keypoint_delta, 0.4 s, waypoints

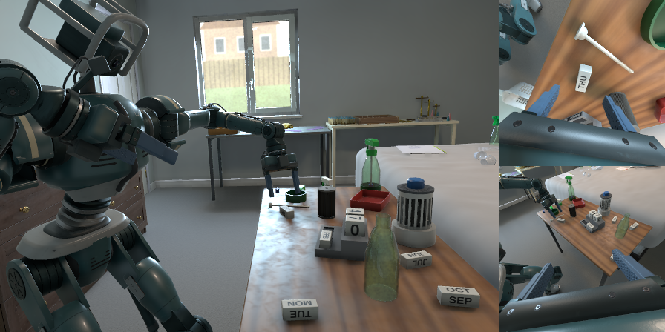R -172 92 559, 58 55 60, 75 -9 -65, 110. L 101 321 1101, 12 93 -34, 95 -1 30, 81. Base. Camera 401, -1 20 98, 100 5 0

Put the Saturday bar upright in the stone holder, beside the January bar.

R500500500 L501509503497503501498499498
